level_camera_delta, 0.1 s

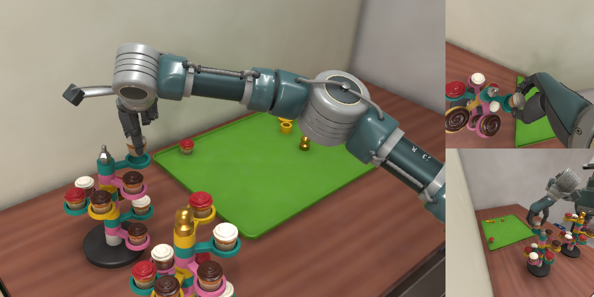R -148 528 804, 10 99 3, -31 0 95, 31, tips 14 23 124, 23 69 125, 6 69 125, -10 43 58, -22 42 52. Base. Camera 778, 2 56 83, 100 -4 0

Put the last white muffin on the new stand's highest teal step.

R500502500500500500485t500506499i500498500m500498499r500500500l500500500 B500500500
